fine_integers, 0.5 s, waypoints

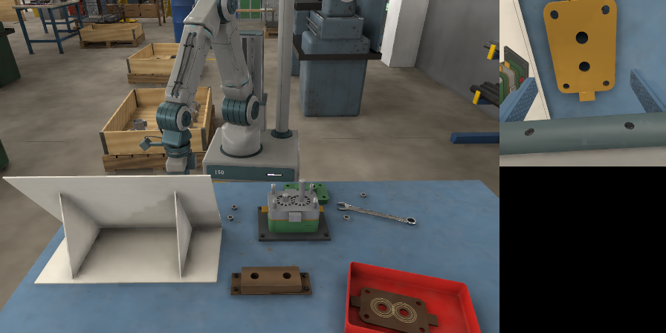R 439 -118 76, 1 0 -100, -99 -10 -1, 108. Base. Camera 1234 164 635, -86 -10 -51, -11 99 -1
43920,-11809,7570,-23280,21042,-99,10847,0,0,0

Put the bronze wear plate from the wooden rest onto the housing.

43819,-12964,6793,-23295,21065,-155,10847,6,0,-1
